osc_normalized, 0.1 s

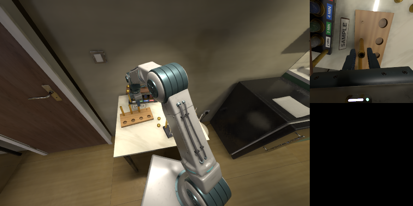R 474 402 123, 0 -1 -100, -78 -63 1, 27. Base. Head 13 48. Camera 1 168 693, 65 15 -74, 22 -98 0

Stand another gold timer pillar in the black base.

[0.000, 0.000, -0.009, 0.000, 0.000, 0.000, 0.51, 0.000, 0.000, 0.000, 0.000, 0.000]
